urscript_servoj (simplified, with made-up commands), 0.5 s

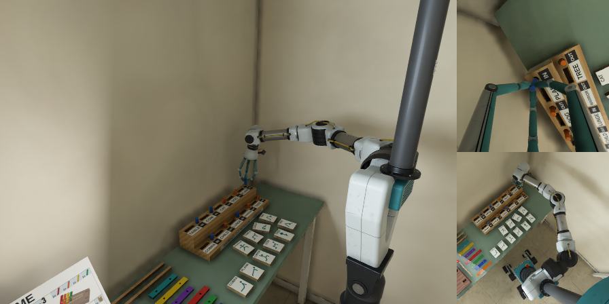R joints 90 35 -104 54 96 -67 -109, 782 -369 132, 19 3 -98, -62 78 -10, 11, tips 0 -13 199, 11 6 199, -9 6 199. Torso joints 392. Base. Camera -147 762 847, 64 -68 -35, -73 -68 0
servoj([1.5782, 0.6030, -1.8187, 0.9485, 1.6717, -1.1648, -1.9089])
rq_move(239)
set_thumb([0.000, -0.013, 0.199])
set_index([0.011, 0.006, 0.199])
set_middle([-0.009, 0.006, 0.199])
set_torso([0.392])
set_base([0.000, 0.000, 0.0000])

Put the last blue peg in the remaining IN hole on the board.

servoj([1.5454, 0.5891, -1.8130, 0.9228, 1.6641, -1.1415, -1.9177])
rq_move(255)
set_thumb([0.000, -0.003, 0.195])
set_index([-0.001, -0.003, 0.194])
set_middle([0.003, -0.002, 0.194])
set_base([0.000, 0.000, -0.0002])
